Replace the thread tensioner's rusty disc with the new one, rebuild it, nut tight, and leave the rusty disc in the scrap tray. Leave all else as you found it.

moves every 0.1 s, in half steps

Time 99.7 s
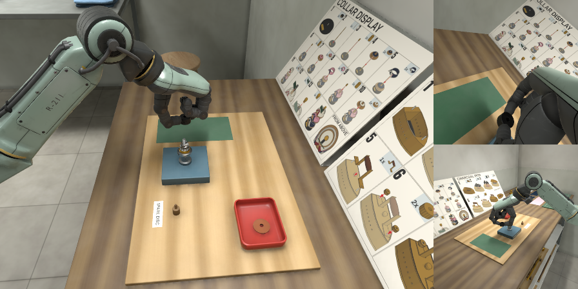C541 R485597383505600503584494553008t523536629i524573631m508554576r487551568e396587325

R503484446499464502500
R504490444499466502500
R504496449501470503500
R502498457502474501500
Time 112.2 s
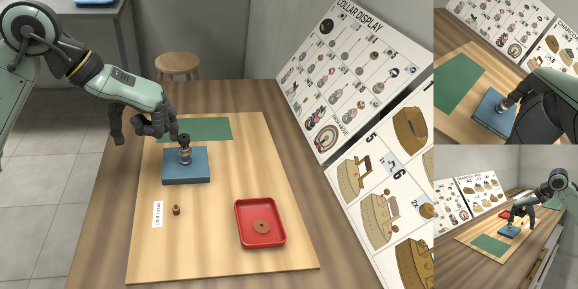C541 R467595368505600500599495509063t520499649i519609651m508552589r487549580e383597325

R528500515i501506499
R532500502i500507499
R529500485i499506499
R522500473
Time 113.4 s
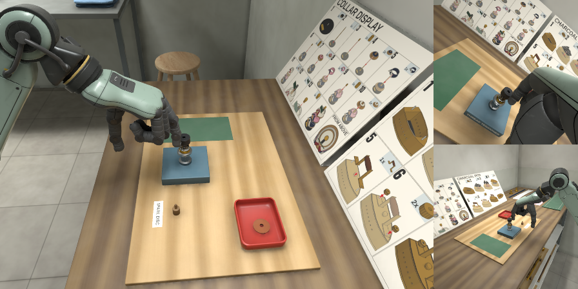C541 R467595364506600501599494509064t520499649i516611650m508552589r487549580e382599323

R505500537i503501500
R519502531i503503500
R526500519i502505500
R532500506i501508499
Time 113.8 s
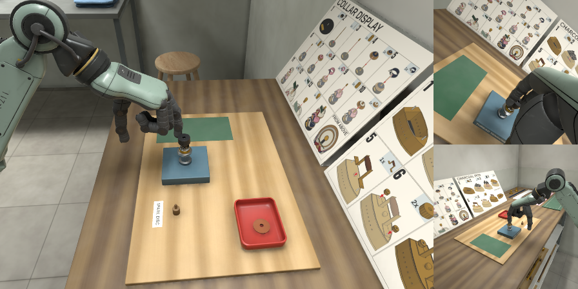C541 R469595371505600500599495510063t520499649i521608651m508552589r487549580e384596326

R535498501
R532500497i499505499
R529500485i498501500
R525498474i499499500
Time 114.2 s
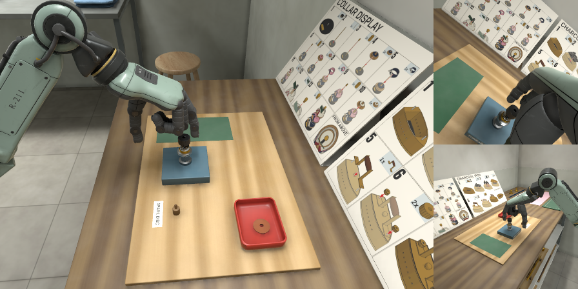C541 R476595371505600500599495510066t520499649i521615650m508552589r487549580e388593326

R513500482i499498500
R503500493
hold
hold
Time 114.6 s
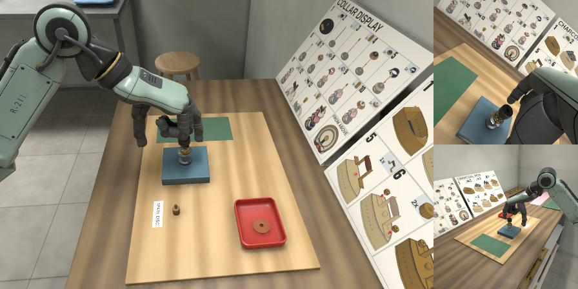C541 R478595367505600501599495510065t520499649i519613650m508552589r487549580e389593324

R504502500500488500500i500498500
R511506501500474500500t499504499i500494500
R513508500500470500500t499507500i500491500
R511506501500470500500t500509500i500490498
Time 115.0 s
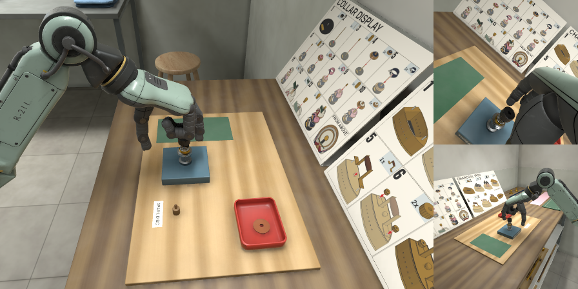C541 R480596368505600501597495525058t519503649i519607650m508552589r487549580e390593322

R511504501500470500500t500509499i500490492
R511506501502470501500t500510493i501490487
R511506501502470501500t501511486i502491484
R512506499501470498500t502510483i502492489
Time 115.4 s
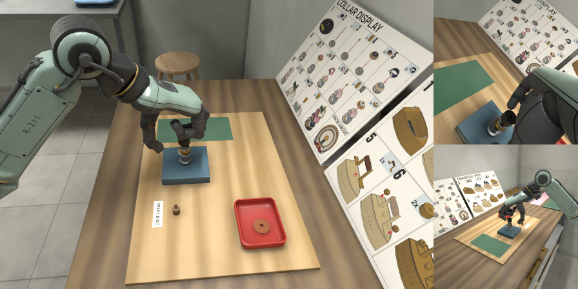C541 R482597368504600502590495544039t520515645i520593638m508552589r487549580e393592318

R511506501500470500500t502508487i501496495
R513506501502470501500i501497499
R513504501502470501500t500503498i500496500
R512506499500468500500
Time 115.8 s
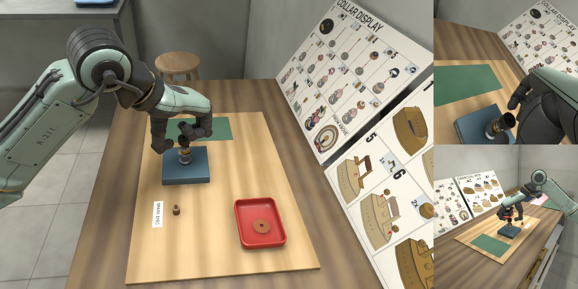C541 R485599368504600503577495564026t522525629i522587631m508552589r487549580e397590315

R506502501500456500500t500502500i500498500
R502500501502444501500t500503500
R500500500502438501500t500502499i500497499r500500499
R500500500500438500500t500501500i500500499r500499500
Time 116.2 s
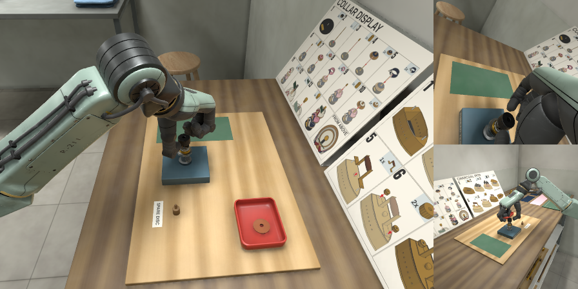C541 R486599368502600504543495590021t522528629i523583630m508552589r487549580e404584312

R499500502500438500500t501501500i500501500
R499500502502438501500
R500498500502440501500
R500498500500444500500r500501500
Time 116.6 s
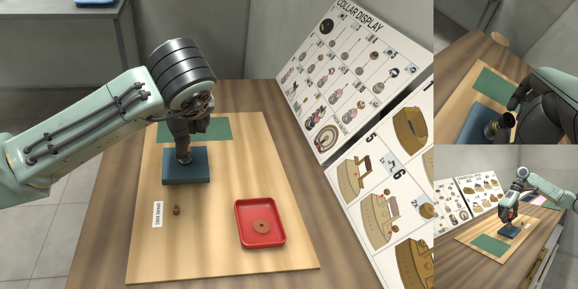C541 R486599369500600505497495600020t523529629i523584630m508552589r487548580e414571312

R499498502500454500500
R499498502500462500500
R500500500500466500500
R500500500500468500500
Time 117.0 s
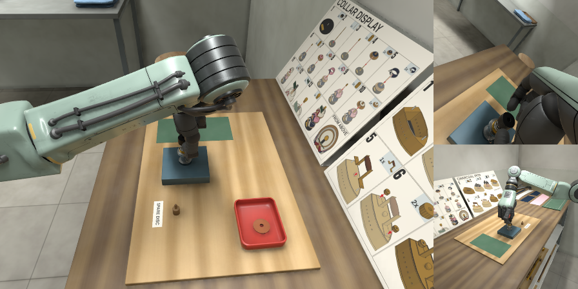C541 R485599369499600505469495595020t523529629i523584630m508552589r487549580e420556315

R499498502500478500500
R499498502
hold
hold
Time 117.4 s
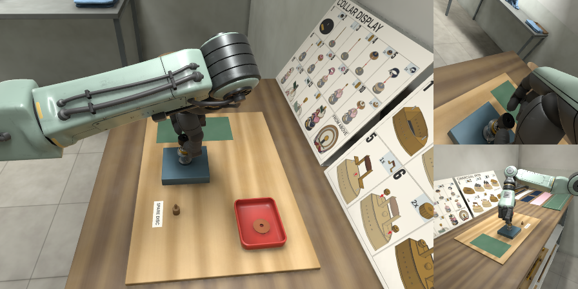C541 R485599369498600505457495590020t523529629i523584630m508552589r487549580e423549316

Rt500501500i500499500
Rt500504500i501496500
Rt500508500i501492500
Rt500510500i501490500
Rt500499499i500499499
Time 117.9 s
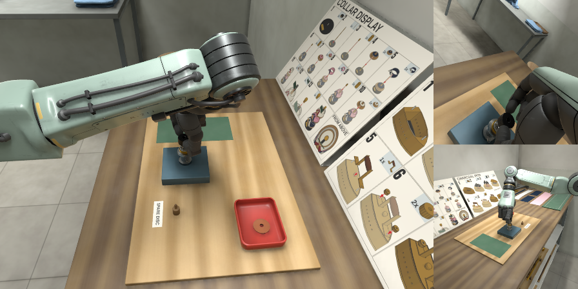C541 R485599369498600505457495590010t522535629i524576630m508552589r487549580e423549316

Rt500500498i500500498m500500498r500500497
Rt500503497i500497497m500500496r500500496
Rt500508498i501493498
Rt501508498i501494499m500500496r500500497
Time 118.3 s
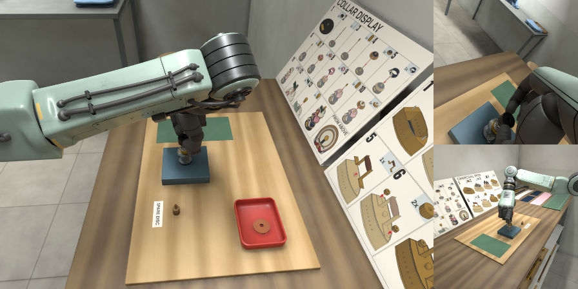C541 R485599369498600505457495590009t522535628i524575628m508552586r487549576e423549316

Rt501508498i501494499m500500496r500500497
Rt501508497i501493498m500500496r500500497
R500502500500512500500t501509497m500500496r500500497
R500502500500526500500m500500496r500501497
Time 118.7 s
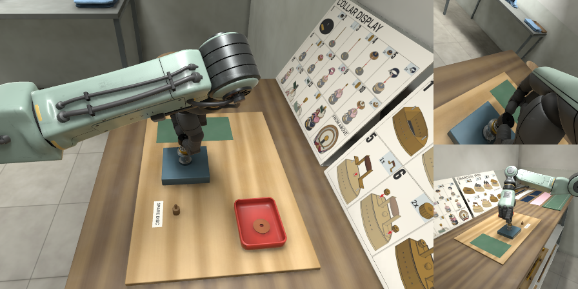C541 R486599369498600505460495592008t523536628i524574629m508552580r487549573e422552315

R500502500500532500500m500500496r500501497
R500502500500534500500
R500504500500540500500m500501498r500501497
R500504500500548500500
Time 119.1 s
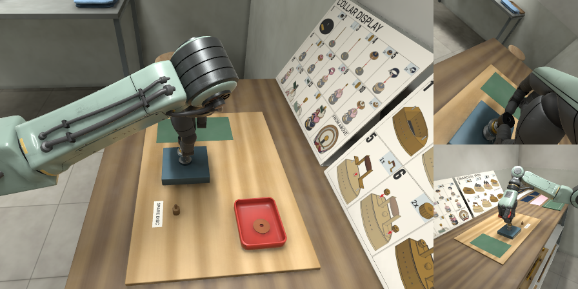C541 R486599369500600505486495599008t523536628i524574630m508553576r487550569e416566313

R500504500500554500500
R500504500500562500500
R500504500500568500500
R500504500500570500500
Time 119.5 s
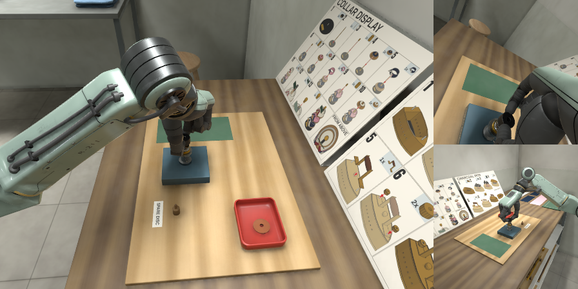C541 R486599369502600505531495595009t522536628i524575630m508553576r487551568e406581312

R501504498500566500500
R501504498500542500500
hold
hold
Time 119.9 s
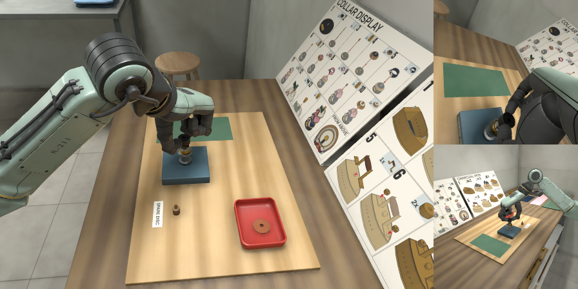C541 R486599368503600505559494581009t522536628i524575630m508553576r487551568e400587313

R503504499497528501500t502510496i502491496m500501500r500501500
R503504499497552501500t502511496i502490496
R500504500500560500500
R500504500500562500500
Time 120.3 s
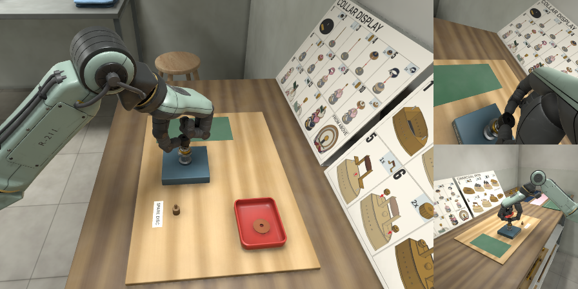C541 R486599368504600503580495559009t520536628i525574629m508554576r487552568e396590316

R501504498500562500500
R501504498498562499500
R501502498498562499500
R498502499498562499500
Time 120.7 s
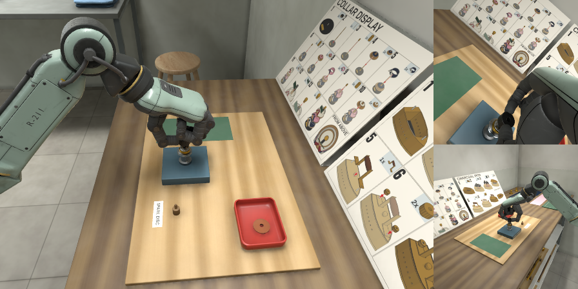C541 R486599368505600501598495517008t520537628i525574630m508554576r487552568e392592322

R498502499498562499500
R498502499498558499500
R500502500498536499500t505511496
hold
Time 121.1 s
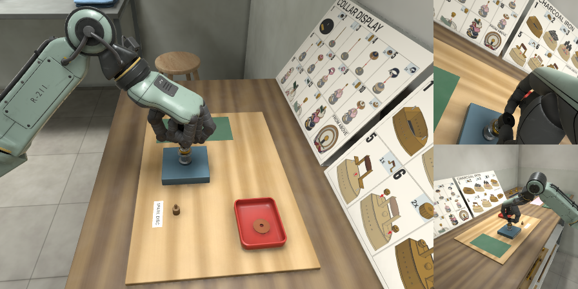C541 R485599368506600499598494481008t519537628i525574630m508554576r487552568e391589329

R501502498499502502500
hold
R501502498500504500500
R499502497500516500500
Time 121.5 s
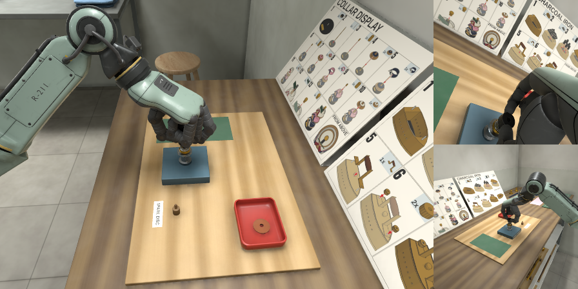C541 R485599368505600499598495479008t519537628i525574630m508554576r487552568e391588329

R498502499500530500500t507511496
R500502500499536502500
R500502500499534502500
R500502500500520500500
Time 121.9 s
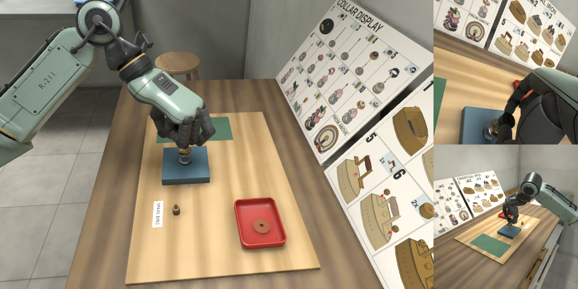C541 R485599368505600498590495457009t521537628i525574630m508554576r487552568e392585334

hold
hold
R500502500499516502500
R498502499499532502500
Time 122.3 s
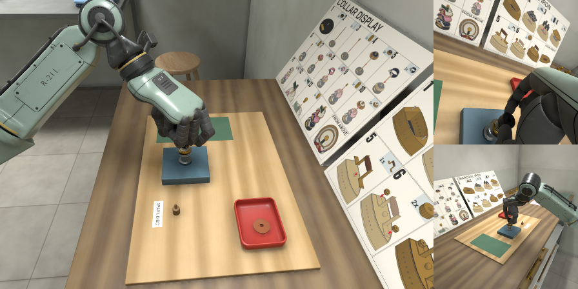C541 R485599368505600498588495453009t521536628i525574630m508554576r487552568e393583335

R498502499500536500500
R498502499500534500500
R498502499500522500500
hold
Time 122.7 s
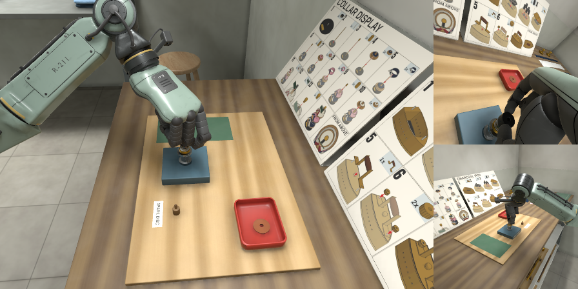C541 R485599368504600497574494433009t521537628i525574630m508554576r487552568e395578339

R502502501
hold
R502502501499504502500
R502502501499516502500
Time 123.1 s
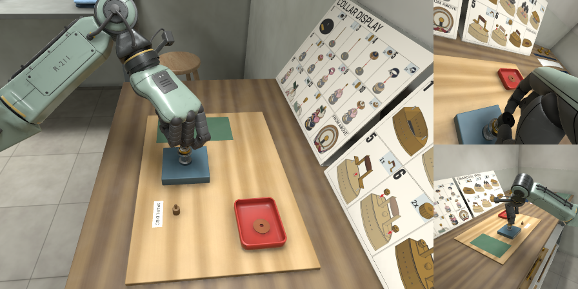C541 R485599368504600496573495432009t521536628i525574630m508554576r487552568e395578339

R502502501500528500500
R502502501500534500500
R500502500500534500500
R500502500500522500500
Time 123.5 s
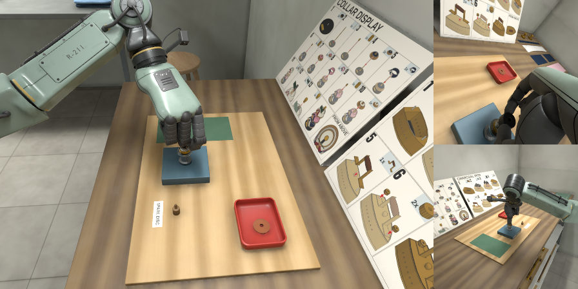C541 R485599368503600496555495417009t522536629i525574630m508554576r487552568e398571342

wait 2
R498500499t504509497i501493497
Rt501503499i500497499
R498498499t500499500i500501500
R498494499500500500500
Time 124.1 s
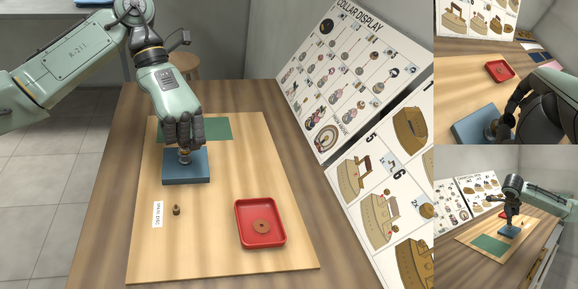C541 R485599368503600495554495416010t523536629i525575630m508554576r487552568e399569343

R498480499500490500500t500499500i500501500
R500464500500480500500t500499500i500501500
R501458498500474500500t500497500i500503500
R499458497500472500500t500494500i499507500m500499506r500498505
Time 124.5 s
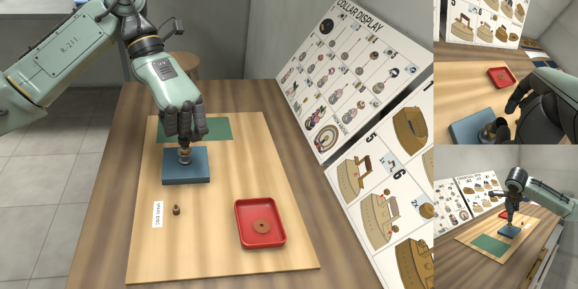C541 R485593368503600496564495423013t523534629i525577630m508554576r487552568e398571342

R496458498500470500500t499491500i498510500m500498509r500497508
R492456498500468500500t499490502i498511501m500498509r500497508
R487458499500468500500t496490508i497511507m500500507r500499506
R486458498500468500500t496490513i497510512r500500504
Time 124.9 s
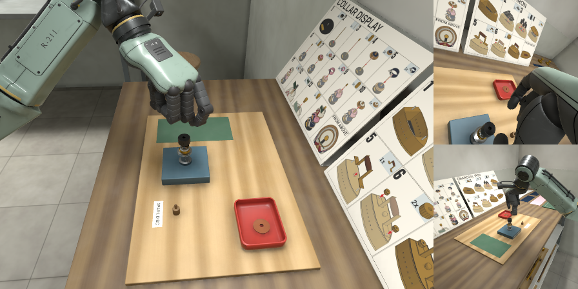C541 R484584367504600497579495439028t522523630i522589631m508552586r487548576e397575340

R484462497500470500500t498490515i497510516m500500503
R484468497500474500500t503492511i499507512
R492482498t503496505i500504506m500500501r500500501
R498494499500496500500
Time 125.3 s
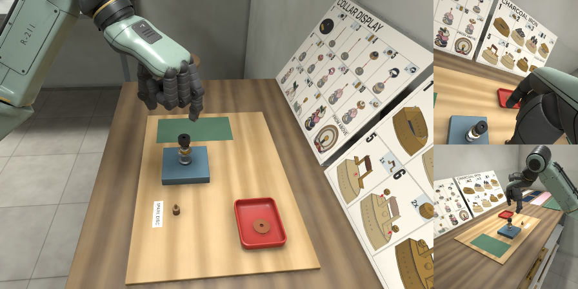C541 R480577367505600498590494457048t521510648i519602650m508552589r487548579e396577338

Rt499499500i500501500
Rt499498501
Rt498499501
Rt499500500
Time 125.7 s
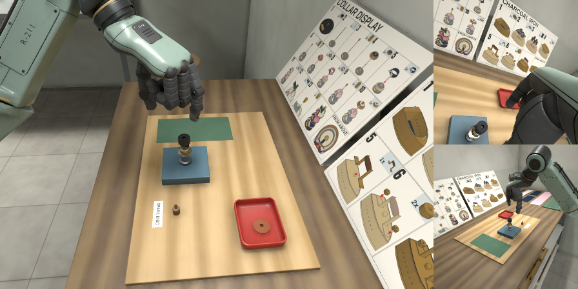C541 R480577367505600498590494457050t520509649i519603650m508552590r487548580e396577338

hold
hold
hold
hold
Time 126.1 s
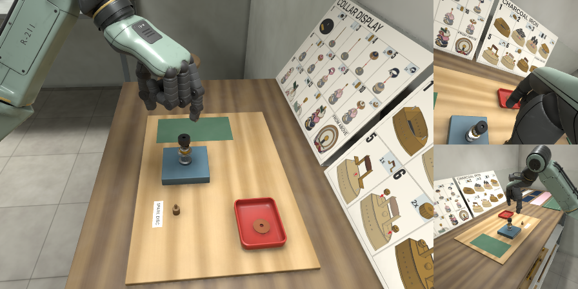C541 R480577367505600498590494457049t519509648i519603650m508552590r487548580e396577338

hold
hold
hold
hold
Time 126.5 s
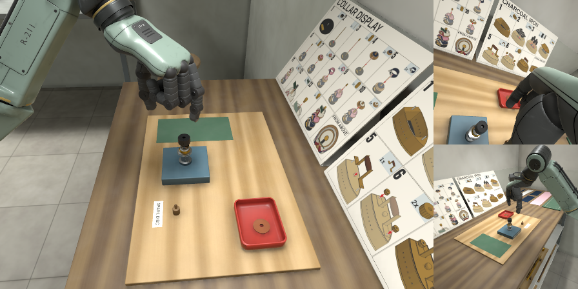C541 R480577367505600498590494457049t519509648i519603650m508552590r487548580e396577338

done
